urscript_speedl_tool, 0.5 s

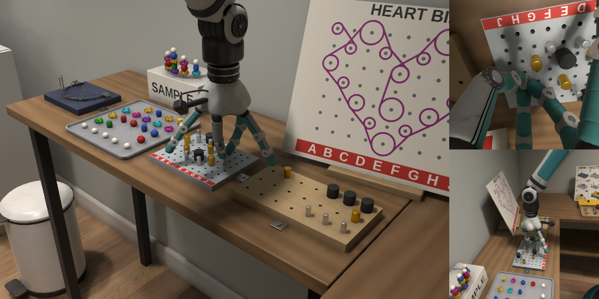R -4 431 808, 0 100 0, 26 0 97, 6, tips 0 -11 147, 102 -34 138, 7 8 147, -7 8 147, -102 -33 138. Base. Camera 1280, 0 47 88, 100 1 0

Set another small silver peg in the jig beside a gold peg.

speedl(in_tool([0.001, 0.000, 0.014, 0.00, 0.00, 0.00]), a=5)
rq_move(255)
set_thumb([0.000, 0.000, 0.000])
set_index([0.000, 0.000, 0.000])
set_middle([-0.002, 0.001, 0.000])
set_ring([0.000, 0.000, 0.000])
set_little([0.000, 0.000, 0.000])
set_base([0.000, 0.000, 0.000])
